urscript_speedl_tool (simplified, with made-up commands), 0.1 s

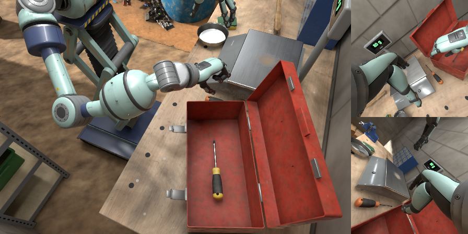R 116 586 480, 49 87 3, 66 -39 64, 34, tips 15 13 124, 15 80 125, 7 44 74, -10 40 66. L 91 477 646, 0 100 0, -91 0 41, 96, tips 15 12 123, 21 -106 124, 4 -106 125, -13 -107 122. Camera 803, -3 85 52, 100 4 0

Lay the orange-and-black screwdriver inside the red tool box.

right: speedl(in_tool([0.108, 0.081, 0.157, 0.55, 0.05, -0.90]), a=5)
right: rq_move(165)
right: set_thumb([0.000, 0.000, 0.000])
right: set_index([0.000, 0.000, 0.000])
right: set_middle([0.000, 0.000, 0.000])
right: set_ring([0.000, 0.000, 0.000])
left: speedl(in_tool([0.000, 0.000, 0.000, 0.00, 0.00, 0.00]), a=5)
left: rq_move(0)
left: set_thumb([0.000, 0.000, 0.000])
left: set_index([0.000, 0.000, 0.000])
left: set_middle([0.000, 0.000, 0.000])
left: set_ring([0.000, 0.000, 0.000])
